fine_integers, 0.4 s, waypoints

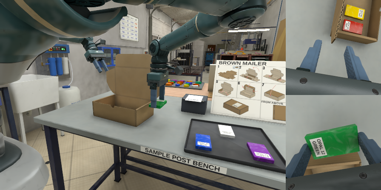R 478 -164 969, 0 1 -100, -100 -3 0, 83. L 609 222 1066, -5 -58 -81, -100 6 2, 42. Base. Camera -108 -389 1157, 87 43 -25, 45 -89 0
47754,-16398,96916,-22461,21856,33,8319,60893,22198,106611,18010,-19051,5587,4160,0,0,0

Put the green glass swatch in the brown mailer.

50214,-5288,97632,-21570,22770,112,7328,60880,22203,106603,18005,-19047,5591,4160,1,-1,-1
